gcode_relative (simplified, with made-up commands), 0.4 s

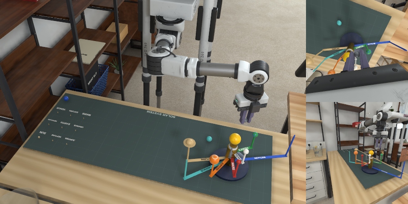R 614 400 231, 0 -1 -100, -49 87 -1, 17. Base. Camera 1542 305 1086, -72 -21 -66, -29 96 0

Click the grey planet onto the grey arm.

G91 G1 X74.9 Y-22.0 Z7.4 A0.2 B0.2 C-16.6 S0.4
